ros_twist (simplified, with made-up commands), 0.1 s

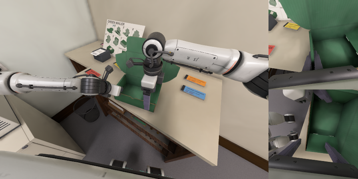R 432 -27 78, 0 -8 -100, 97 -23 2, 109. L 517 159 27, 66 -16 -74, -23 -97 0, 9. Base. Camera 147 12 447, 66 10 -74, 15 -99 0

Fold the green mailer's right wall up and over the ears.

right_twist: {linear: {x: -0.014, y: -0.010, z: -0.088}, angular: {x: -0.17, y: 0.01, z: 0.28}}
right_gripper: {position: 0.101}
left_twist: {linear: {x: 0.000, y: 0.000, z: 0.000}, angular: {x: 0.00, y: 0.00, z: 0.00}}
left_gripper: {position: 0.000}
cmd_vel: {linear: {x: 0.000, y: 0.000}, angular: {z: 0.00}}
